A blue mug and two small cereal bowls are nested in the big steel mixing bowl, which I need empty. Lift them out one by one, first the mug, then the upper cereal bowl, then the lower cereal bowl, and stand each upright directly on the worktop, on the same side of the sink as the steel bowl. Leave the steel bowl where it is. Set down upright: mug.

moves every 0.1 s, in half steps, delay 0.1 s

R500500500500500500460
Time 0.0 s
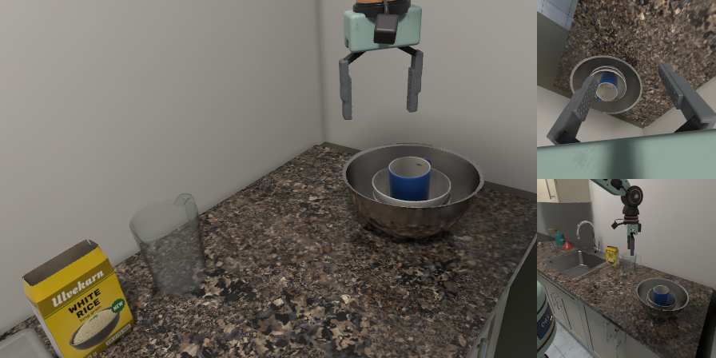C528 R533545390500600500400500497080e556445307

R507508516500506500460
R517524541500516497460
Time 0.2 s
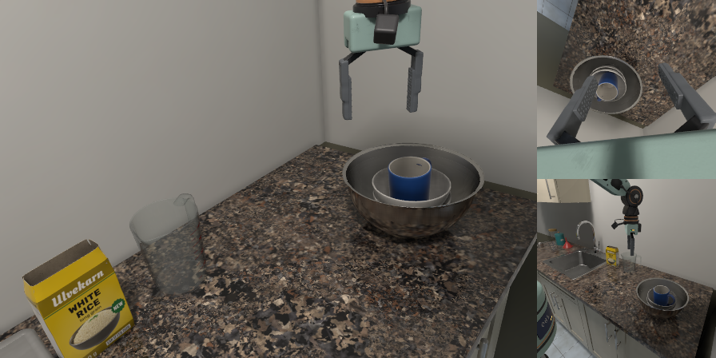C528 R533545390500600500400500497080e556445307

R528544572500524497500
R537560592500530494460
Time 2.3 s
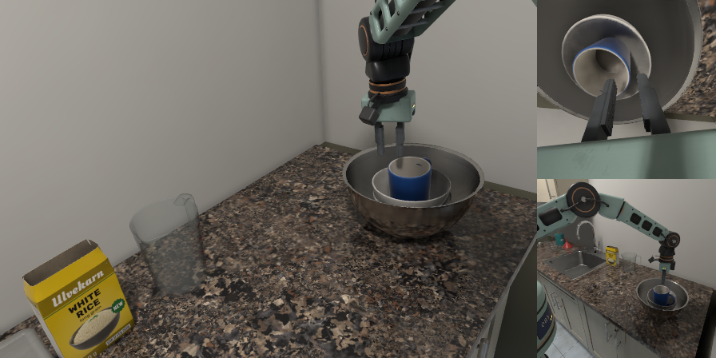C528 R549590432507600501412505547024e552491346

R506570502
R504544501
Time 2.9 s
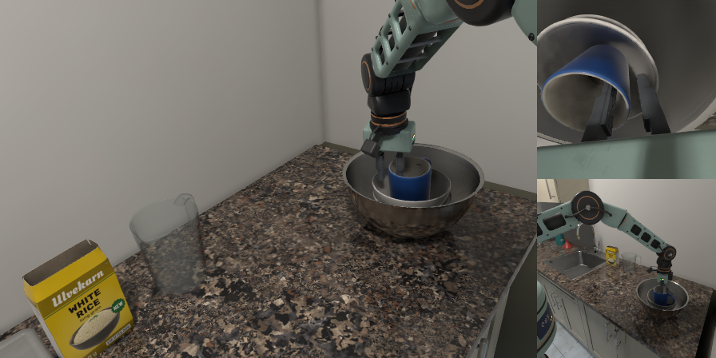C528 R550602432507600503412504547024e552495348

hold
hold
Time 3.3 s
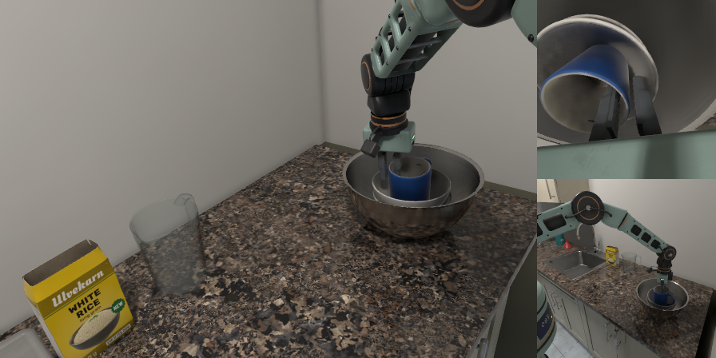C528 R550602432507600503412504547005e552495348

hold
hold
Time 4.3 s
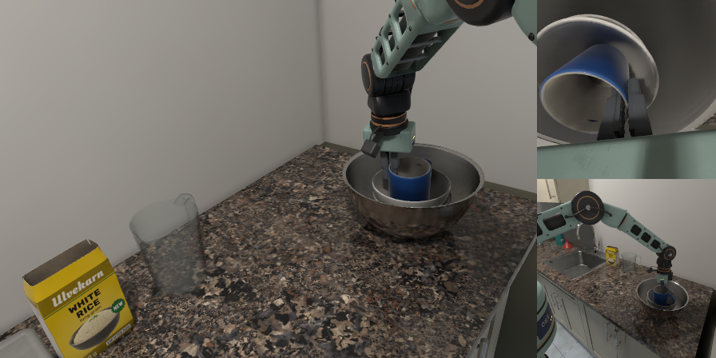C528 R550601432506600503412504547005e552495348

R497438497496500505500
R500420497493500505500
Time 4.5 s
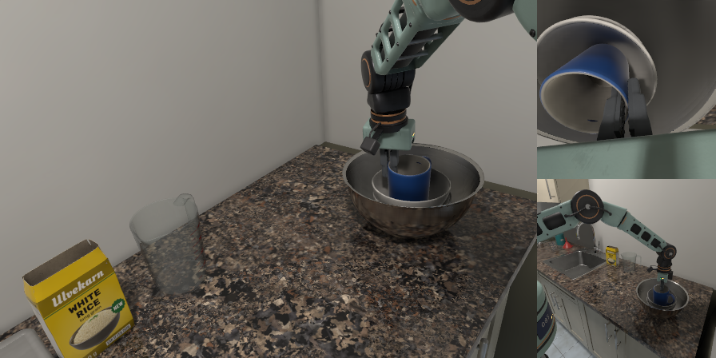C528 R550599432506600503412504547005e552494348

R500410497493498505500
R498416496493498505500
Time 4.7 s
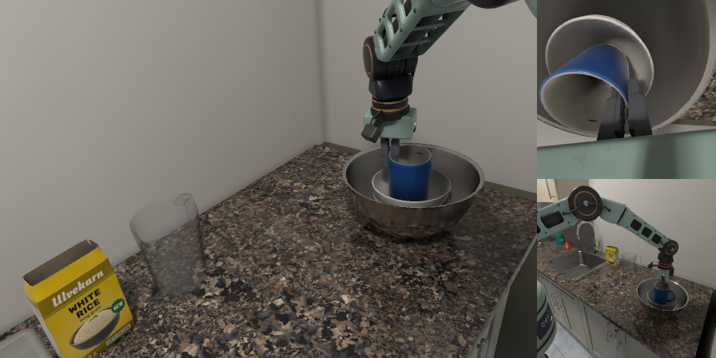C528 R550593432504600501412503548005e553491347

R498438496
R500464497
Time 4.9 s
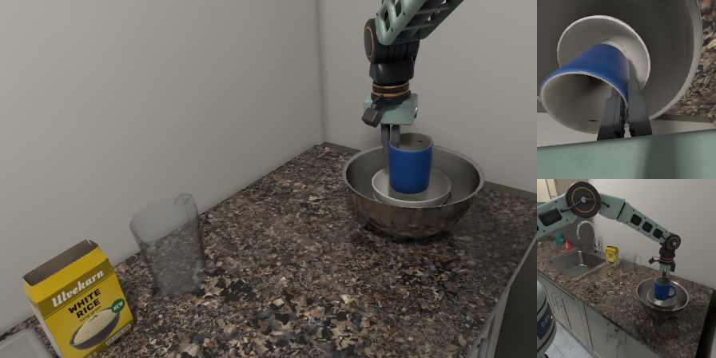C528 R549587432503600500412502547005e554489346

hold
hold
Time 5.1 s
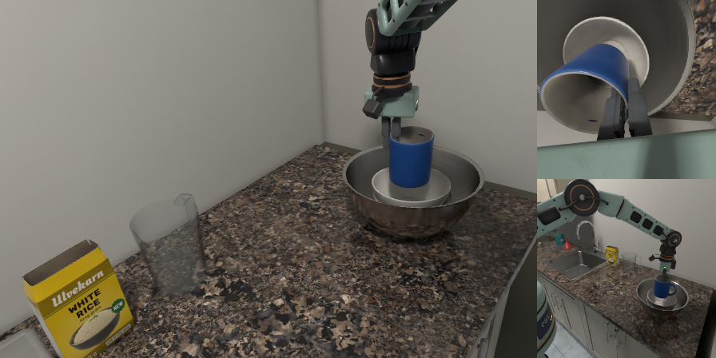C528 R549584431502600499412502547005e555487345

hold
hold
R498468477
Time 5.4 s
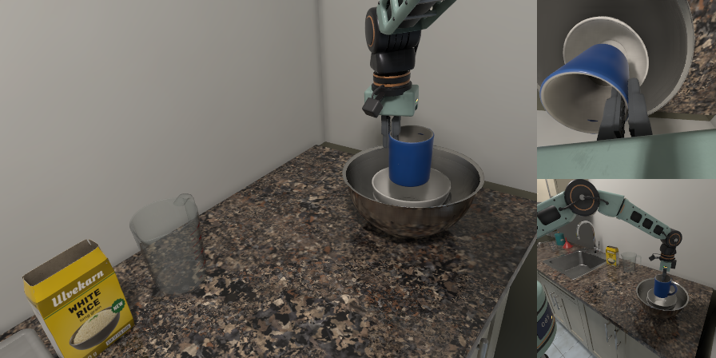C528 R549584432502600499412502547005e555487345

R495442454
R492422420
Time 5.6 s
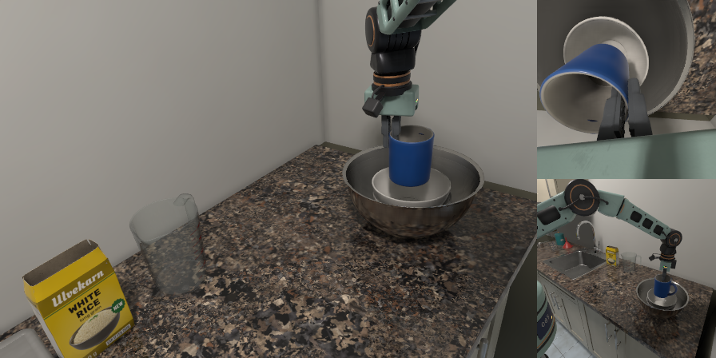C528 R549584431502600499412502547005e555486345

R488422390497500500500
R487436371
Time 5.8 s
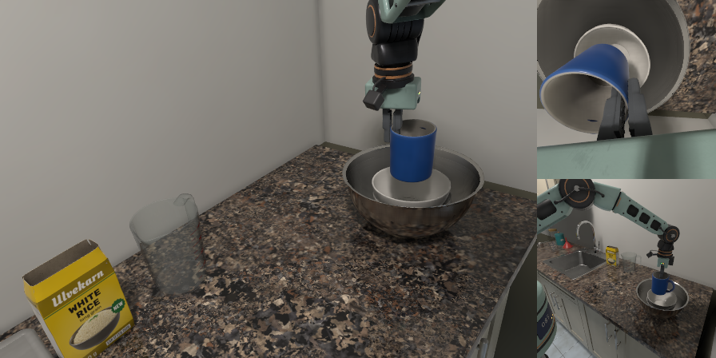C528 R549578427502600500412502547005e554479341

R485454358
R484478352
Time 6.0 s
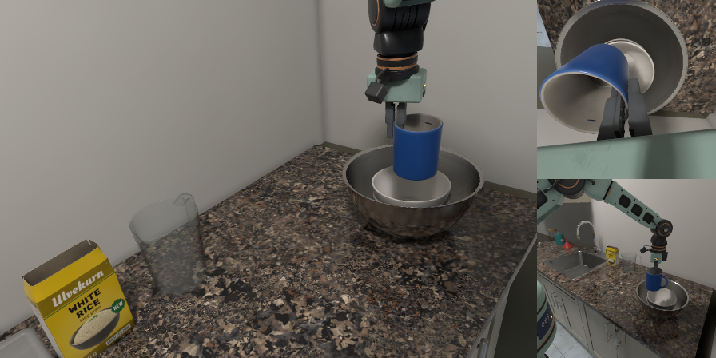C528 R548573417501600499412502547005e554470334

R484504349
R485536358497500500500
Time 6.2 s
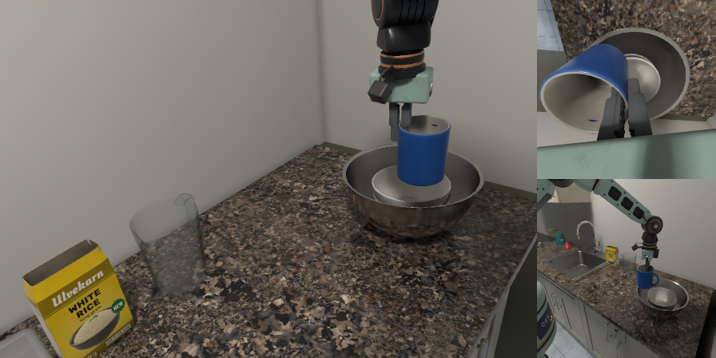C528 R546570406501600499412502547005e553461327

R487566371
R489594393
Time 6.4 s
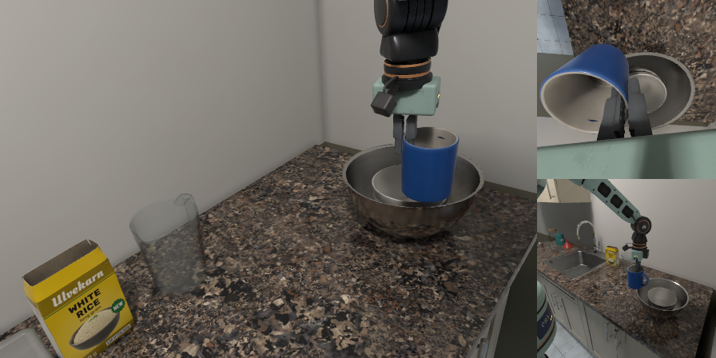C528 R545572395501600499412502547005e553456320

R490616413
R494632437497500500500
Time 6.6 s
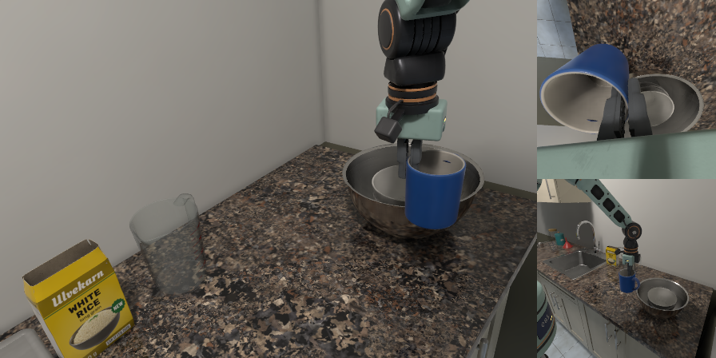C528 R544578386501600498412502547005e552454318

R496638455
R499632470
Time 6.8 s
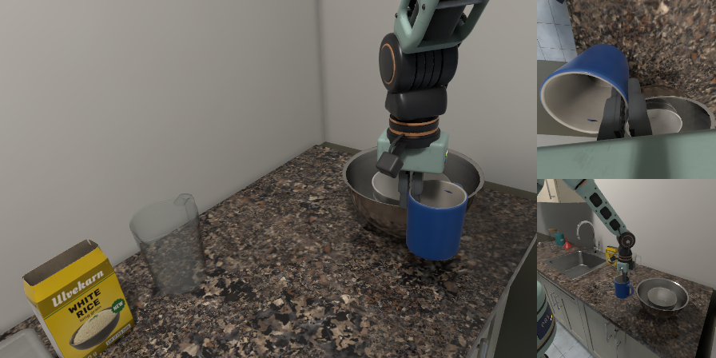C528 R543591380501600497412502547005e550459323

R499616483
R501588490
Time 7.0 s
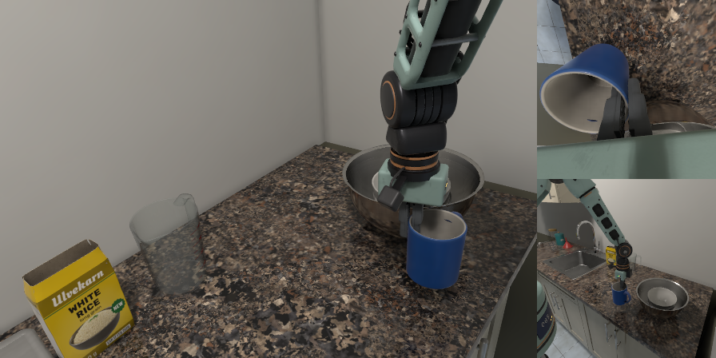C528 R543599378500600497412502547005e550462326

R501558496
R500532497
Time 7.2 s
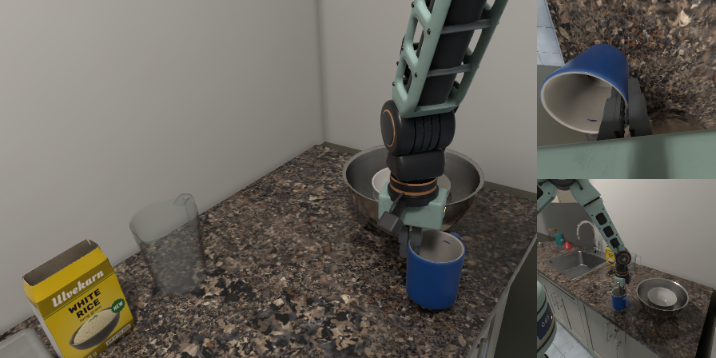C528 R543608377500600497412502547005e549467330

hold
hold
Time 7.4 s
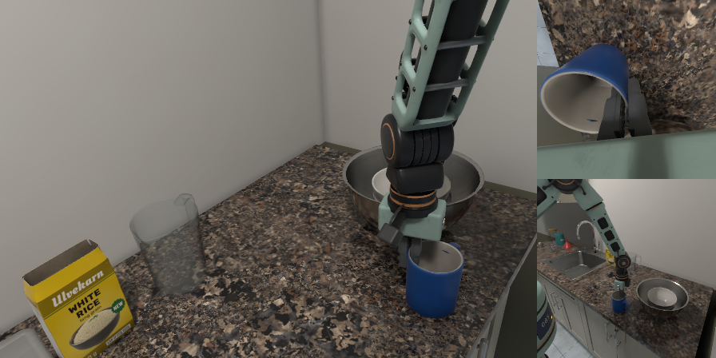C528 R543611377500600497412502547005e549469332

hold
R501500498
R501500498500500500519
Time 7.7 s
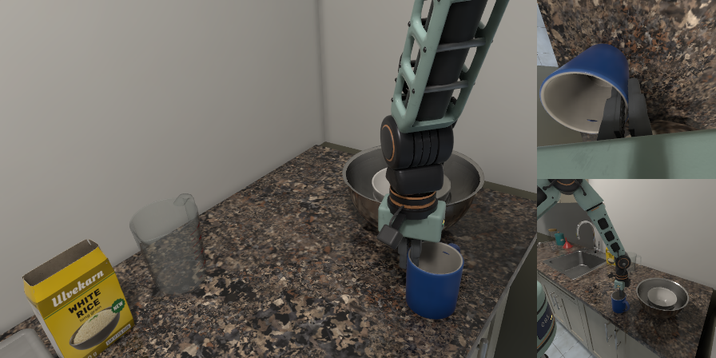C528 R543611377501600497412502547005e548469332

hold
hold
hold
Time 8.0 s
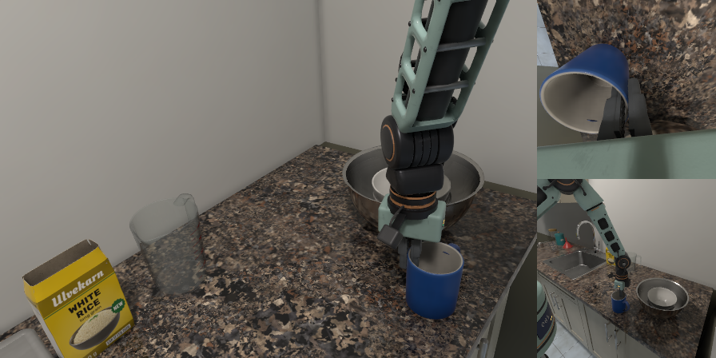C528 R543611377501600497412502547013e548469332

R500498500
hold
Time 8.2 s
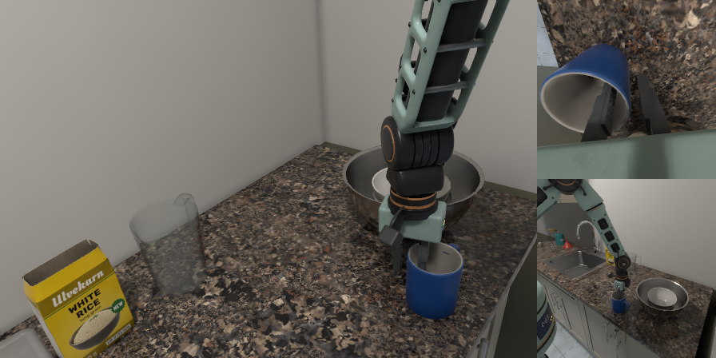C528 R543611377501600497412502547025e548469332

hold
hold
R500466500
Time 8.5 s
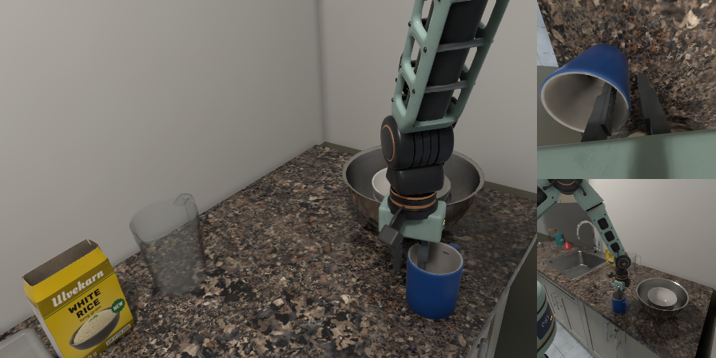C528 R543611377501600497412502547025e548469332

R500434503
R499406517501490496500
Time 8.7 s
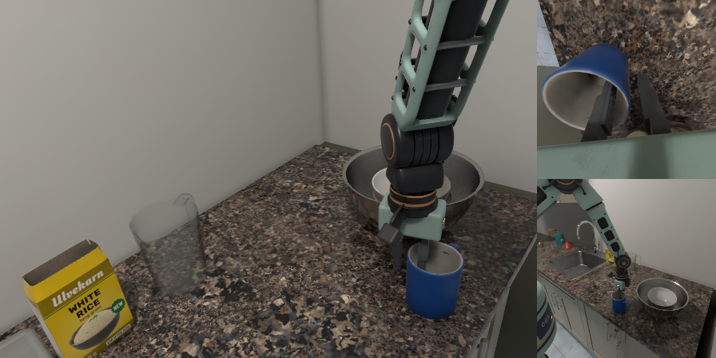C528 R543609377501600497412502547025e549469332

R496398536499480492500
R491408563499468486500
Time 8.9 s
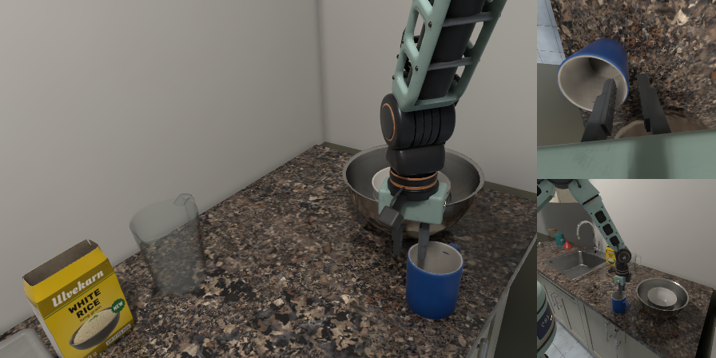C528 R543602378501600497411502545025e549464328

R488422587499462483500
R487438605499458483500
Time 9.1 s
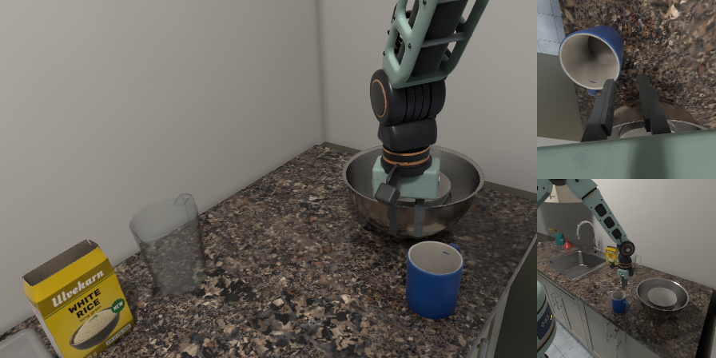C528 R542595383505600497407506537025e548462325

R486450615500456482500
R484460620498456480500
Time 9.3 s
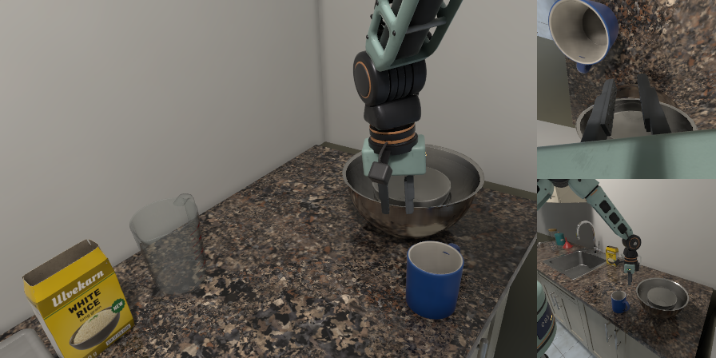C528 R541590391510599498404510526025e546463326

R484468623498454480500
R484478626500454482500
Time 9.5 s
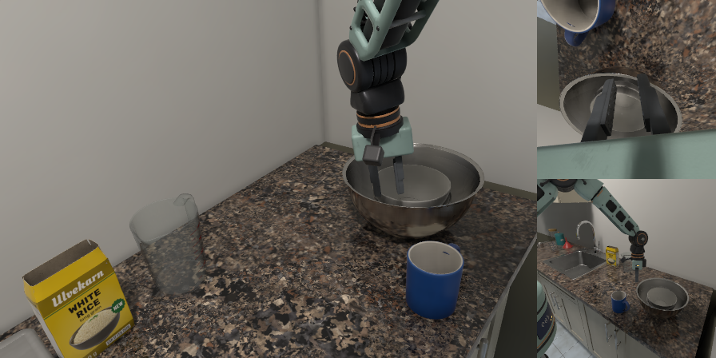C528 R540587401515599499402515515025e545466328

R486488625500454482500
R492506608500456482500
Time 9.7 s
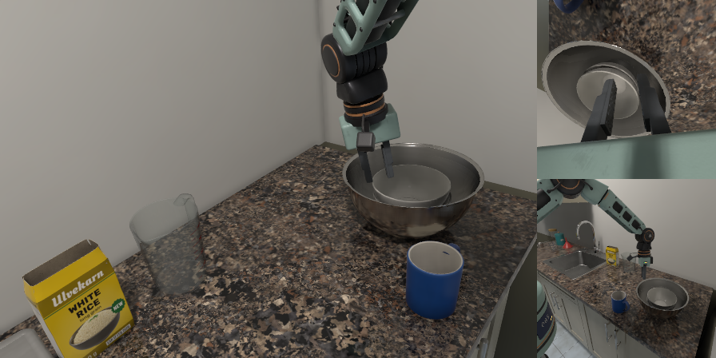C528 R539585410520598500402520502025e543472332

R496520588500458482500
R499522557500468487500
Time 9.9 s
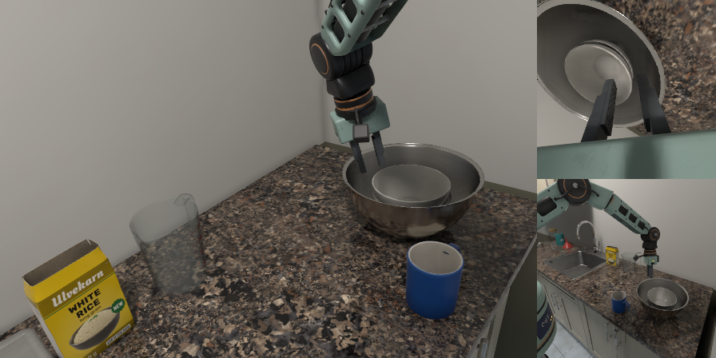C528 R538586419525597503404525491025e542478336

hold
R501506511
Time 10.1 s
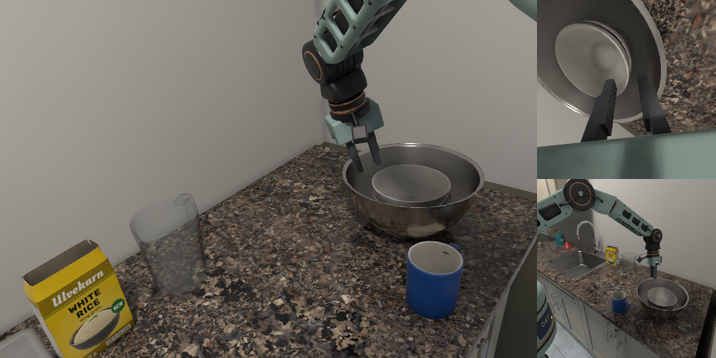C528 R538588424528596505406528482025e540484339

hold
hold
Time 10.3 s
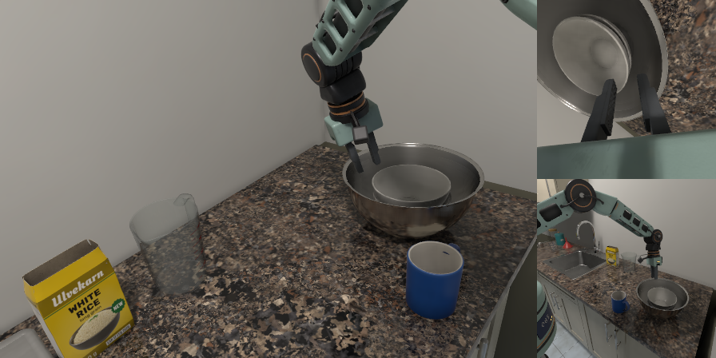C528 R538588424528596506406529480025e540485340

hold
R507522501
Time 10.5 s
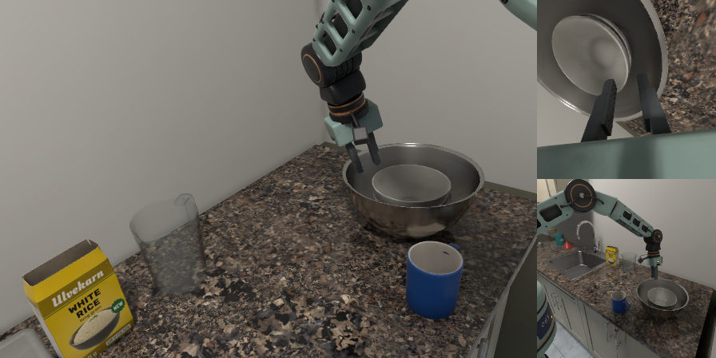C528 R538588424528596506406529480025e540486340

R516548503
R525576505
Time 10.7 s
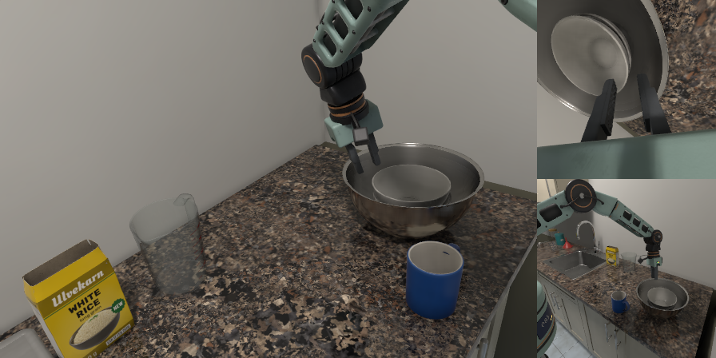C528 R538589424528596506406529480025e540486340

R529588506
R526580504
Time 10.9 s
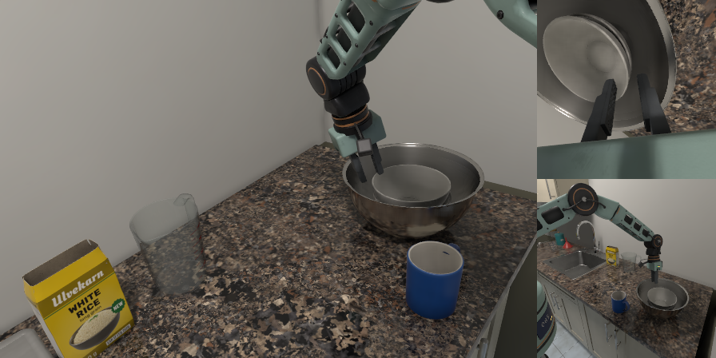C528 R540596425528596506406529480025e540488342

R521566503
R513542500
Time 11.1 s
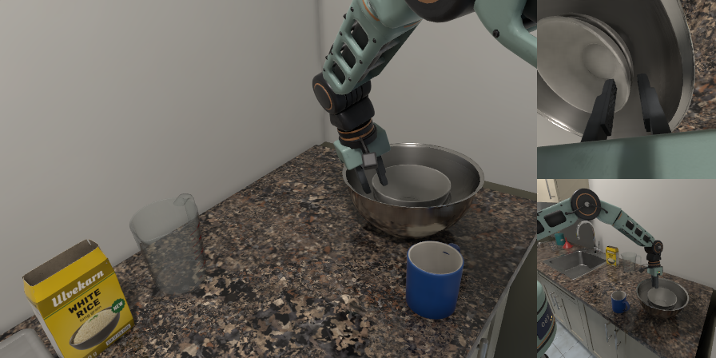C528 R543602425528596506406529480025e541492344

R507522501
hold
